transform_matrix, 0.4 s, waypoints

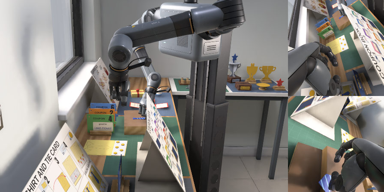R 155 -175 65, 8 -4 -100, 84 54 5, 11, tips 17 27 108, 26 66 109, 6 44 75, -13 40 67. L 539 205 334, 8 19 -98, 37 91 21, 10, tips 17 -28 107, 26 -65 109, 6 -44 74, -13 -40 67. Base. Camera 1070 1074 717, -55 -77 -32, -82 58 1
right matrix: -0.535 0.841 0.079 0.155 0.841 0.539 -0.038 -0.175 -0.074 0.046 -0.996 0.065; gripper: 0.011; thumb: 0.017 0.027 0.108; index: 0.026 0.066 0.109; middle: 0.006 0.044 0.075; ring: -0.013 0.040 0.067
left matrix: -0.927 0.367 0.076 0.539 0.375 0.907 0.194 0.205 0.002 0.208 -0.978 0.334; gripper: 0.010; thumb: 0.017 -0.028 0.107; index: 0.026 -0.065 0.109; middle: 0.006 -0.044 0.074; ring: -0.013 -0.040 0.067
base: 0.000 0.000 0.000

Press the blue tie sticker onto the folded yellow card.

right matrix: -0.712 0.702 -0.003 0.192 0.702 0.712 -0.010 -0.225 -0.005 -0.009 -1.000 0.071; index: 0.026 0.066 0.110; ring: -0.013 0.040 0.066
left matrix: -0.927 0.367 0.075 0.540 0.375 0.907 0.194 0.205 0.003 0.208 -0.978 0.333; gripper: 0.011; thumb: 0.018 -0.027 0.107; index: 0.026 -0.066 0.109
